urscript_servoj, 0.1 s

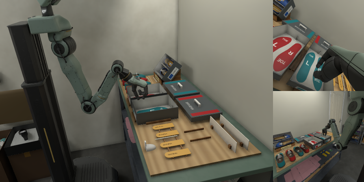R joints 19 9 138 10 -109 -9, 511 -92 142, 2 0 -100, 100 -6 2, 4, tips 19 40 149, 21 73 150, 8 52 89, -13 49 80. Torso joints 587. Base. Camera 333 -1349 767, 11 90 -41, 99 -15 -7
servoj([0.3311, 0.1514, 2.4066, 0.1773, -1.9029, -0.1539])
rq_move(247)
set_thumb([0.019, 0.040, 0.149])
set_index([0.021, 0.073, 0.150])
set_middle([0.008, 0.052, 0.089])
set_ring([-0.013, 0.049, 0.080])
set_torso([0.587])
set_base([0.000, 0.000, 0.0000])

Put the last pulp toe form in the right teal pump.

servoj([0.5034, 0.1908, 2.3504, 0.2889, -1.9180, -0.2584])
rq_move(246)
set_thumb([0.019, 0.039, 0.149])
set_index([0.021, 0.074, 0.150])
set_base([0.000, 0.000, 0.0003])
